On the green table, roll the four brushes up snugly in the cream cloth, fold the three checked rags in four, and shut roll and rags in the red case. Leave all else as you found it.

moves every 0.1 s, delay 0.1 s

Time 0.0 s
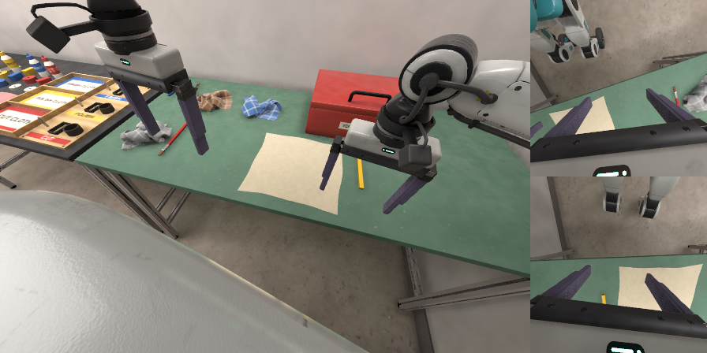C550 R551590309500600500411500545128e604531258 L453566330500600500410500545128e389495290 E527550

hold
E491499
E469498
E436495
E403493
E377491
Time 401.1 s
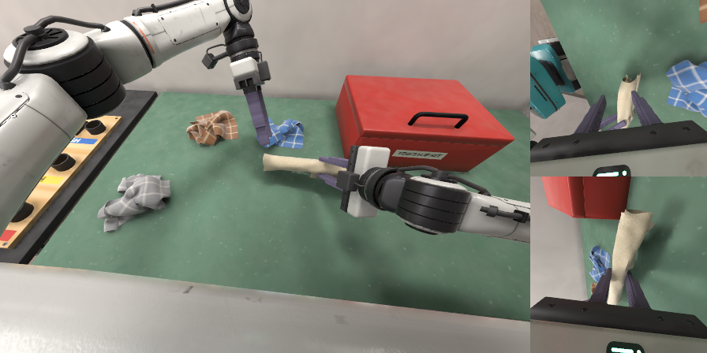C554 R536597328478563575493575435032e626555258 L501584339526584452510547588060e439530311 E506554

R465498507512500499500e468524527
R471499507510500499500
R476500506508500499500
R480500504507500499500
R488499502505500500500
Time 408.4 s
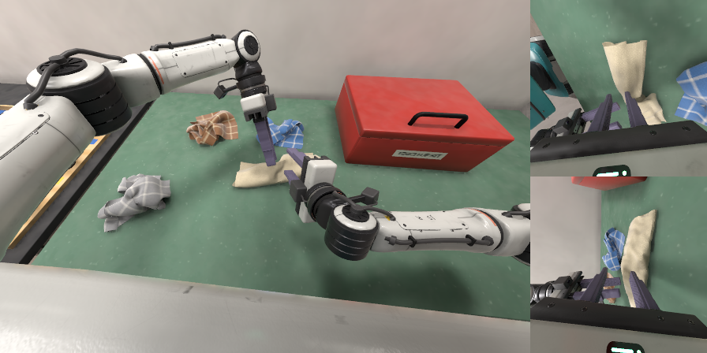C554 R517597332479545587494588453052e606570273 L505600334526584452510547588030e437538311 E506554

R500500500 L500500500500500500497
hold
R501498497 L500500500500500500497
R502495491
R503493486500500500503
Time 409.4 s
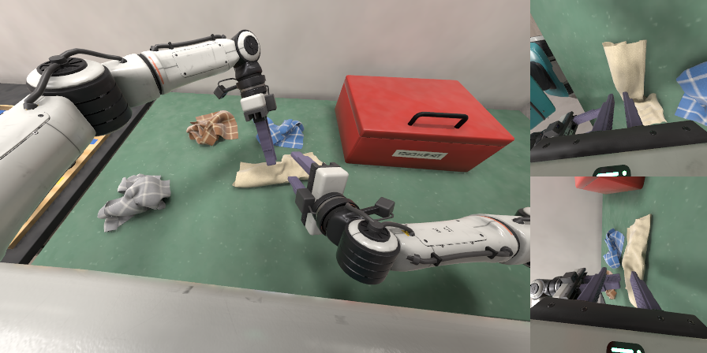C554 R519593324479545587494588453056e607570271 L505600334526584452510547588021e437538311 E506554

R501498499 L500500500512500498500
L500499500506500499500
R500500500500500500503
hold
hold
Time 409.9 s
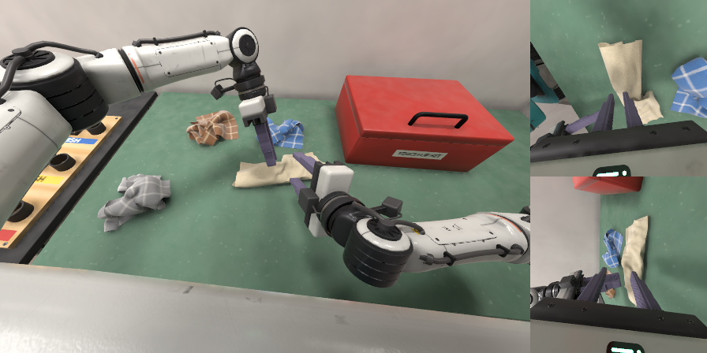C554 R519592323479548585494586450056e608569272 L505600334527589463511535593021e430536310 E506554

hold
hold
hold
R505499502494501500497 L493496500503500500503
R511498503487501500495 L486492501506500501506
R513497502485501500500 L483490502506500502500
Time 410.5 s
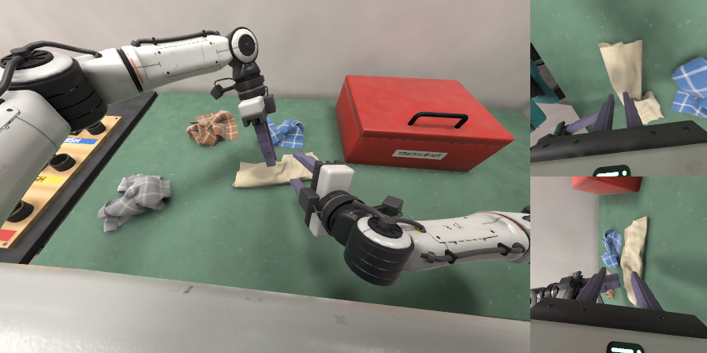C554 R520592323479551584494585447059e608568272 L504599334527590465511534593021e428535310 E506554

R513497501486502500500 L484491502506500502509
R512497502486502500500 L484491502506500501500
R512496502486502500496 L484491501506501501504e483489495
R513497502486502500500 L484491501506501502500e484487494
R513499502485501500497e506483501 L484492502506500502500
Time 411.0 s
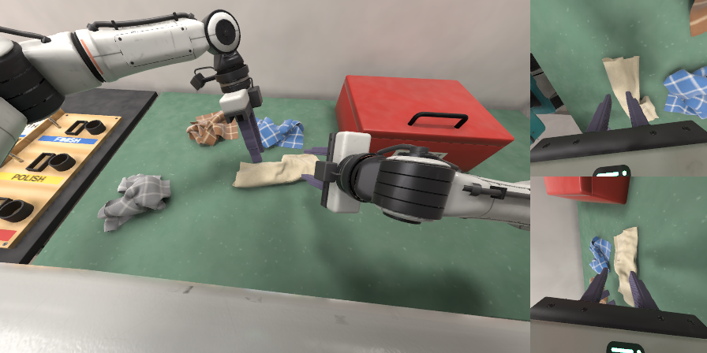C554 R527590324481572567492567426050e613559273 L495594335524594476511522597034e418530307 E506554

R512500502485501501500 L483495502505500501500
R511500503484501501497 L483497502505501501500
R512503504484500501500 L484499502506501501500
R512503504484500501496 L484500502506500500500
R512503504484501501500 L483500501505500500500
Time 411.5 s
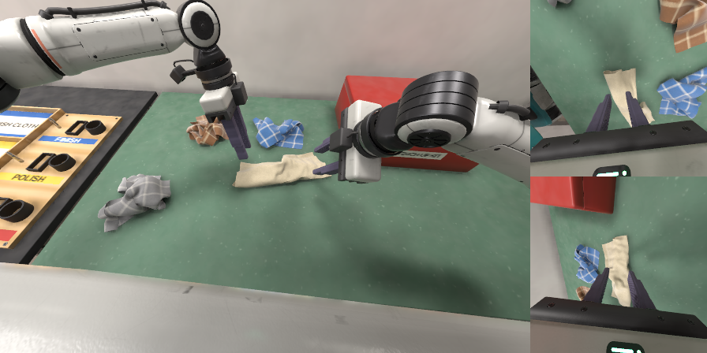C554 R534590326481588544490543410044e615552274 L486591336522597487511511599034e409526304 E506554

R511502504484500501497 L483500502505500501500
R512502504485500501500 L483500502506500501500
R512502504485500500497 L484500501505500500500
R511502504484500500500 L490500501503500500500
R511501504485501501500
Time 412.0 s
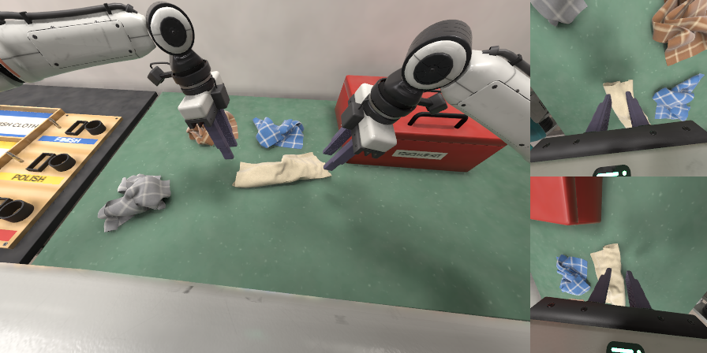C554 R540591328480597516489514402034e613550277 L477591336521598497511501599034e399526299 E506554

R507501503491501501500
hold
hold
R490502503501497498509 L499497503496500501505
R480505507501494497518 L499495506492500502510
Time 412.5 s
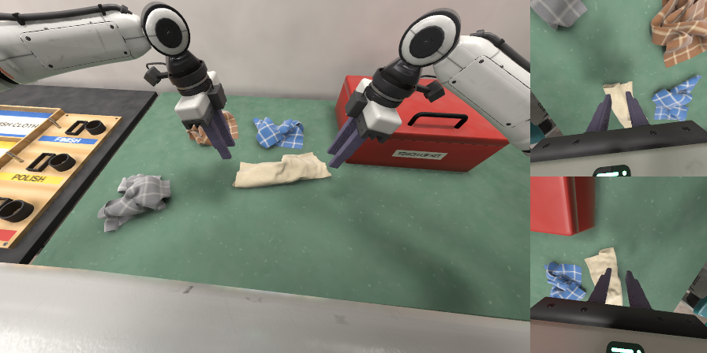C554 R543591329479598501489499401034e610549279 L476591337521598498511500599034e398526298 E506554

R476506508501493497500 L498495507491501502500
R476506508501492498527 L498495507491501502511
R476505508500492498500 L499494507491500502500
R476506508500493498509 L499495507491500502504
R478507508501493497500 L498495507491500502500
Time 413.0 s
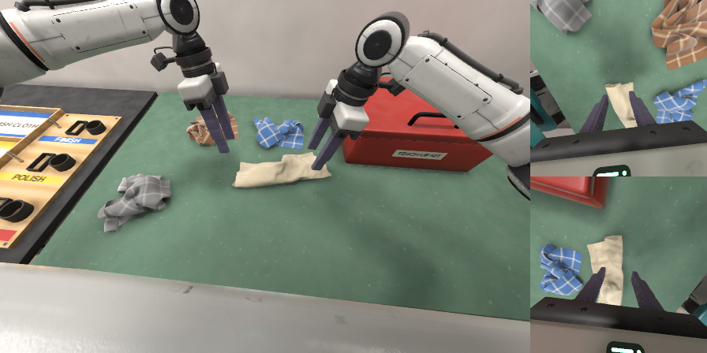C554 R531594333484599499502500400061e598549288 L476588340518597482511516598049e407526303 E506554

R480508507501493498500 L498495507492500502505
R483510505501496499500 L498494508492501503500
R487513504 L498495507492501503500
R490516503 L500497504495500501500
R491515502500500500503 L500499501
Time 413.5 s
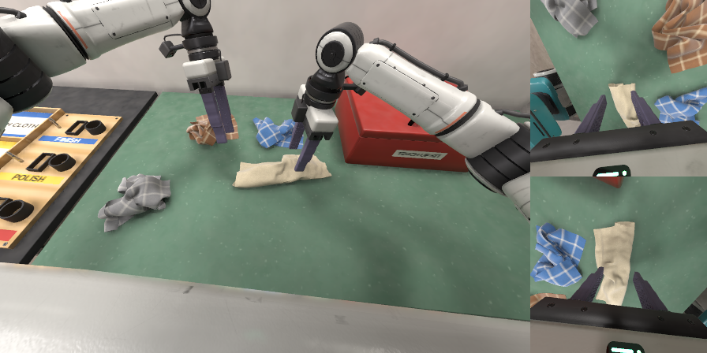C554 R521600336487599499511500401070e588550292 L475585344513593466511533594058e420526308 E506554

R495509501
R498503500
hold
hold
hold
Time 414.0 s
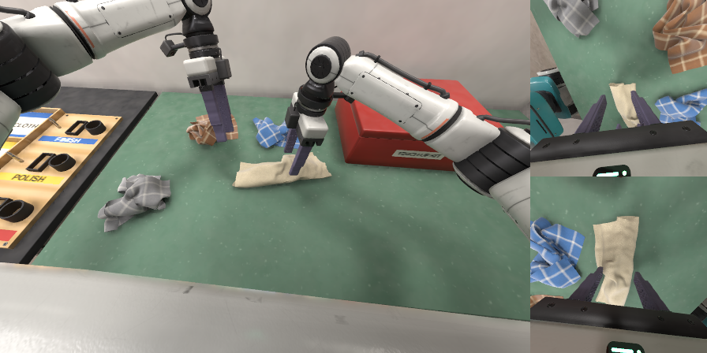C554 R518604337487599499511500401073e586552293 L475585344514592464511534593058e421526308 E506554

R501500500
hold
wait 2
R500501500
R500504500
R500506500
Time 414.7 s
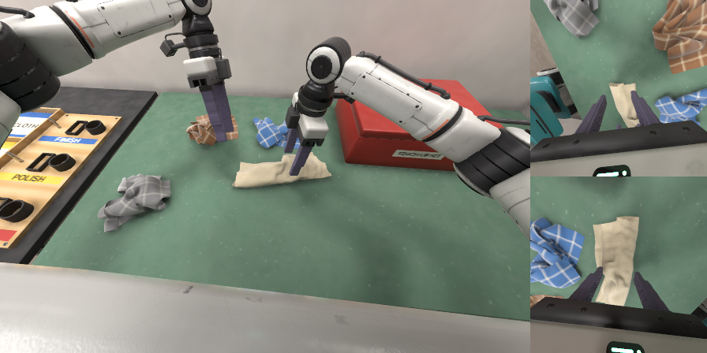C554 R519604337487599499511500401073e586552293 L475585344514592464511534593058e421526308 E506554

R500506500
R500505500
R500505500
R500506500
R500506500500500501500
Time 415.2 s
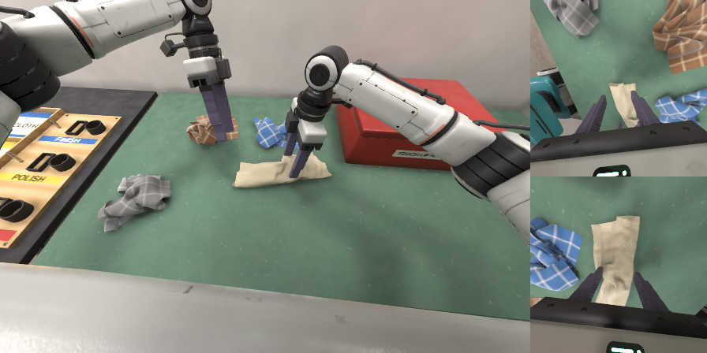C554 R519607337487599499511500401073e586553292 L475585344514592464511534593058e421526308 E506554

R500506500
R499505500
R499505500
R500505500
R500506500500500500503
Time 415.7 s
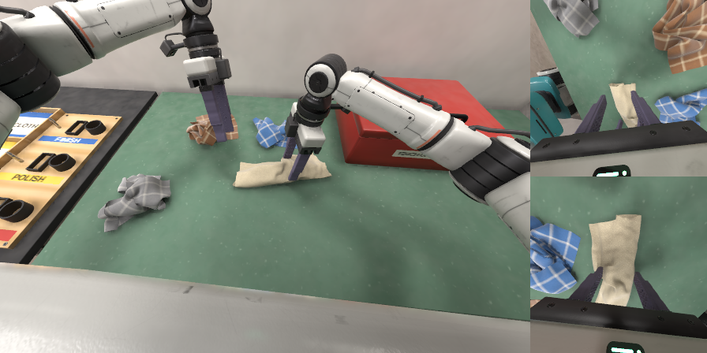C554 R519610337486599499511500401073e586555292 L475585344514592464511534593058e421526308 E506554

R500506500e501499500
R500506500
R500505500
R500506500
R500506500
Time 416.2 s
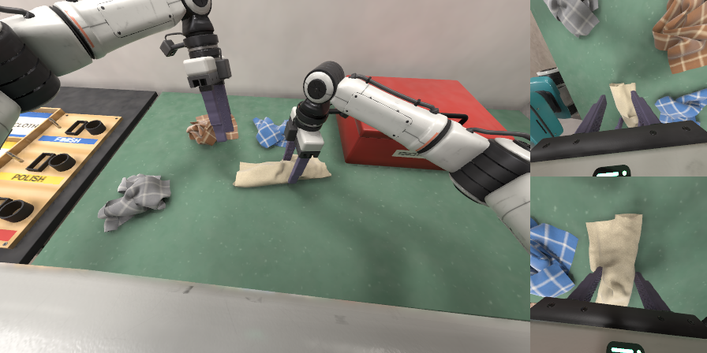C554 R519613337486599499511500401076e586555292 L475585344514592464511534593058e421526308 E506554

R500506500
R500506500
R500504500
hold
hold
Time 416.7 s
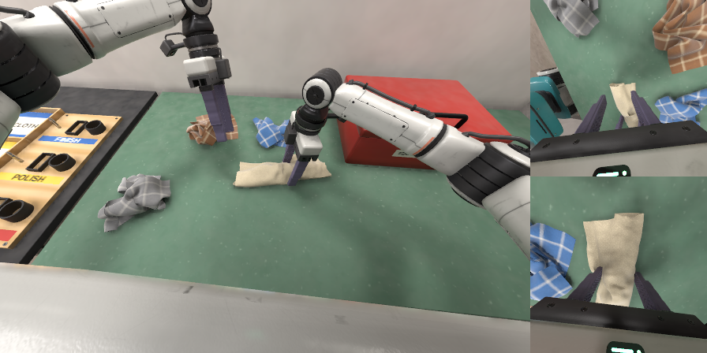C554 R519616337486599499511500401076e586557291 L475585344514592464511534593058e421526308 E506554

hold
R500500500500500500490
R500500500500500500490
R500500500500500500490
R500500500500500500490
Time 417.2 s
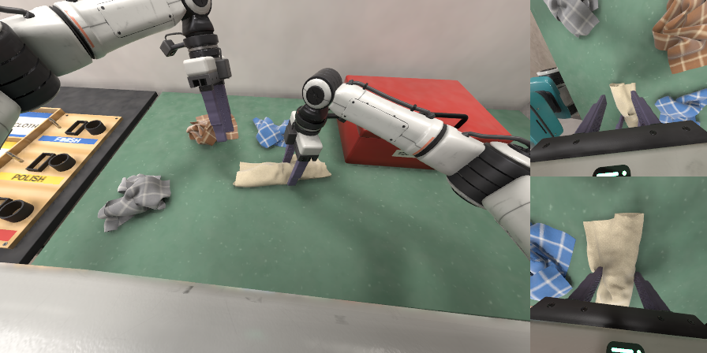C554 R519616337486599499511500401066e586557291 L475585344514592464511534593058e421526308 E506554

R500500500500500500497
hold
hold
hold
hold
